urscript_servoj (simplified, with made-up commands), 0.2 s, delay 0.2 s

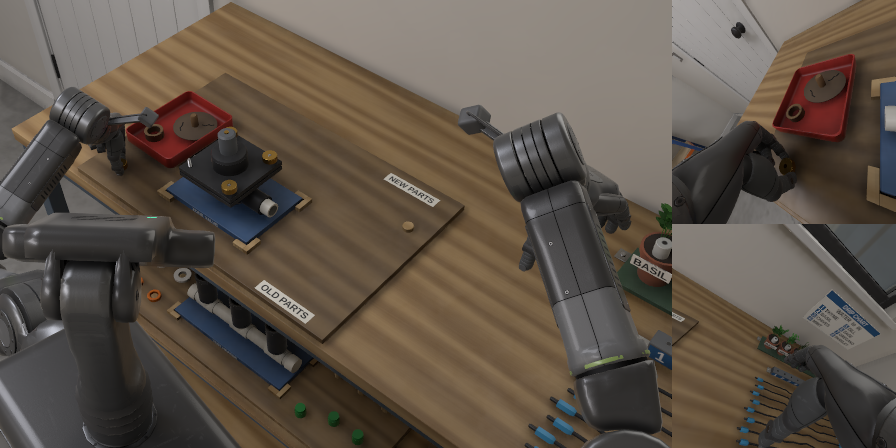R joints 117 27 -76 85 -103 96 -124, 543 -99 331, 0 0 -100, 100 0 0, 96, tips 15 -12 123, 21 106 124, 4 106 125, -13 107 122, -28 104 102. L joints -15 58 44 98 38 -83 36, 332 680 28, 0 0 -100, -57 -82 0, 8, tips 15 -30 124, 16 -63 125, 6 -43 71, -10 -40 63, -21 -39 57. Torso joints 255. Base. Camera -89 -452 1061, 44 53 -72, 77 -64 0
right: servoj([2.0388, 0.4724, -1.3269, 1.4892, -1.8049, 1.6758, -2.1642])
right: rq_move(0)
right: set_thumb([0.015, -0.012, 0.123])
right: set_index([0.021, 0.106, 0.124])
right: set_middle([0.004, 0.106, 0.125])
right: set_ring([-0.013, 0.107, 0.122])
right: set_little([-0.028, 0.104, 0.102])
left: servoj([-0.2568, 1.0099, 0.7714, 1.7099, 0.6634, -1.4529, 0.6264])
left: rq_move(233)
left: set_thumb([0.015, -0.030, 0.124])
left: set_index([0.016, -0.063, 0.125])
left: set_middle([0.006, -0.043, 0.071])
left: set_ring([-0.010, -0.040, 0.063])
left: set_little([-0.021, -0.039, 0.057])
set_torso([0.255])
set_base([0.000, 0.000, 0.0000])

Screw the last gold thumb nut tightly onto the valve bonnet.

right: servoj([2.0384, 0.4733, -1.3268, 1.4896, -1.8049, 1.6754, -2.1647])
left: servoj([-0.2320, 1.0493, 0.7732, 1.7638, 0.6827, -1.5356, 0.6676])
left: rq_move(255)
left: set_thumb([0.016, -0.044, 0.121])
left: set_index([0.018, -0.050, 0.121])
left: set_middle([0.006, -0.044, 0.066])
left: set_ring([-0.010, -0.040, 0.058])
left: set_little([-0.021, -0.039, 0.053])
set_base([0.000, 0.000, -0.0002])
